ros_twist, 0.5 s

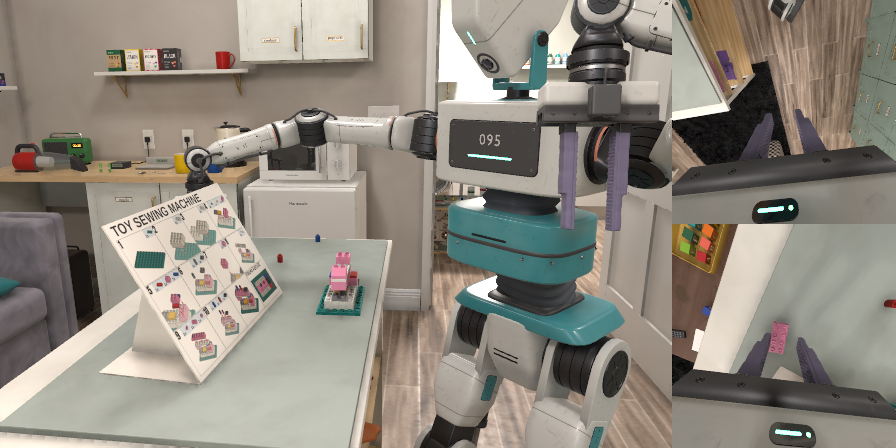R 462 -626 884, -1 0 -100, -90 44 1, 49. L 354 313 1141, 15 13 -98, -68 73 -1, 41. Base. Camera 999 647 1303, -58 -78 -24, -80 60 -2

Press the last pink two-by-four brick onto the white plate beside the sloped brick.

right_twist: {linear: {x: 0.018, y: 0.000, z: -0.009}, angular: {x: 0.01, y: 0.00, z: -0.06}}
right_gripper: {position: 0.049}
left_twist: {linear: {x: 0.000, y: 0.000, z: 0.000}, angular: {x: 0.00, y: 0.00, z: 0.00}}
left_gripper: {position: 0.041}
cmd_vel: {linear: {x: 0.000, y: 0.000}, angular: {z: 0.000}}
